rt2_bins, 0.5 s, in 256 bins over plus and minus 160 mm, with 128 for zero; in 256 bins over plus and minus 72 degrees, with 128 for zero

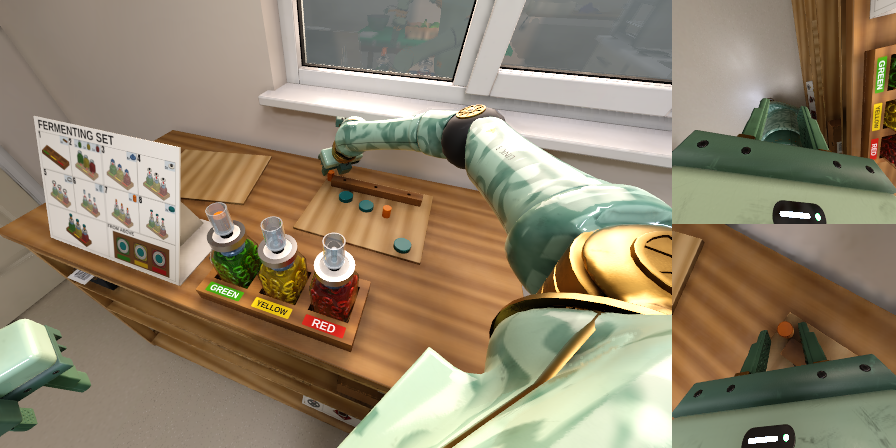R 690 -494 54, 58 -15 -80, -26 -97 0, 40. L 403 149 168, 17 2 -98, 9 -100 0, 40. Base. Head -40 45. Camera 143 -52 519, 54 -45 -71, -64 -77 0

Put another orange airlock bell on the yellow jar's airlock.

0 133 127 121 128 128 128 162 128 128 128 128 128 128 162 128 128 128 128 128
